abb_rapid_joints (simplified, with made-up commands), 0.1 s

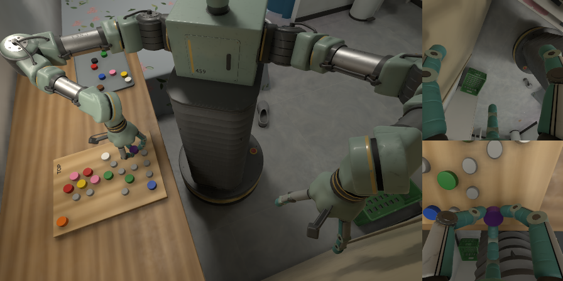R joints 103 55 -113 135 -120 91 47, 353 -244 860, -1 -1 -100, -100 -8 1, 25, tips 0 -19 145, 19 11 146, -18 11 146. L joints 117 52 -103 93 -114 121 -91, 496 330 1041, 0 0 -100, 0 -100 0, 142, tips 0 82 147, 71 -41 147, -71 -41 147. Torso joints 301. Base. Camera 683 151 1574, -50 -15 -85, -23 97 -4
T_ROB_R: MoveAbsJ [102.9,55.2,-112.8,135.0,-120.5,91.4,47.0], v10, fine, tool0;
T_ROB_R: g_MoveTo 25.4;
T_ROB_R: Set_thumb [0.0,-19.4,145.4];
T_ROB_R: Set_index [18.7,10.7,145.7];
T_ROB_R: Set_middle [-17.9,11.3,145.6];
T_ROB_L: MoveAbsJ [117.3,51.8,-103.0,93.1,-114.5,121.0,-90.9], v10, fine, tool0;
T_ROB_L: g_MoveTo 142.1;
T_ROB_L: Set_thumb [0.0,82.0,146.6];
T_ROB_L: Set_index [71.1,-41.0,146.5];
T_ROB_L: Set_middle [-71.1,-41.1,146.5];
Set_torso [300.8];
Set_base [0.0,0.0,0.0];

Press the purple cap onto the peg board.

T_ROB_R: MoveAbsJ [100.7,47.9,-111.0,131.7,-119.8,89.9,52.9], v300, fine, tool0;
T_ROB_R: g_MoveTo 10.8;
T_ROB_R: Set_thumb [0.0,-11.3,142.5];
T_ROB_R: Set_index [7.4,4.3,140.6];
T_ROB_R: Set_middle [-6.2,5.7,140.6];
T_ROB_L: MoveAbsJ [117.4,51.8,-103.0,93.2,-114.5,121.0,-90.8], v10, fine, tool0;
